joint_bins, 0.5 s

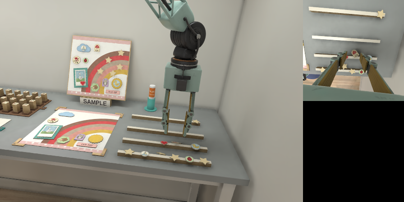R joints 59 49 85 -2 46 -53, 483 -768 76, -1 -2 -100, -9 -100 2, 57. Torso joints 121. Camera -198 -687 464, 92 3 -39, 6 -99 8

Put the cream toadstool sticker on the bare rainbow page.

128 133 124 129 127 128 83 128
